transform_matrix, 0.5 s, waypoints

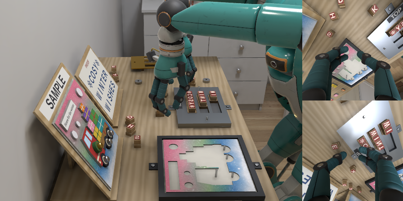R 487 9 924, -3 3 -100, -72 69 4, 28, tips 0 -23 146, 12 23 147, -12 22 146. L 561 209 954, 0 -1 -100, -89 -46 0, 20, tips 0 19 145, 12 -18 147, -12 -18 147. Base. Camera 759 965 1408, -17 -86 -49, -98 20 -1
right matrix: -0.693 -0.721 -0.026 0.487 -0.721 0.692 0.031 0.009 -0.005 0.040 -0.999 0.924; gripper: 0.028; thumb: 0.000 -0.023 0.146; index: 0.012 0.023 0.147; middle: -0.012 0.022 0.146
left matrix: 0.459 -0.889 0.000 0.561 -0.889 -0.459 -0.010 0.209 0.009 0.005 -1.000 0.954; gripper: 0.020; thumb: 0.000 0.019 0.145; index: 0.012 -0.018 0.147; middle: -0.012 -0.018 0.147
base: 0.000 0.000 0.000

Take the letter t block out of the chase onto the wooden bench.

right matrix: -0.512 -0.859 -0.004 0.426 -0.859 0.512 -0.005 0.075 0.007 0.001 -1.000 0.919; index: 0.012 0.022 0.147
left matrix: 0.459 -0.889 0.000 0.561 -0.889 -0.459 -0.011 0.209 0.010 0.005 -1.000 0.954; gripper: 0.021; index: 0.012 -0.018 0.146
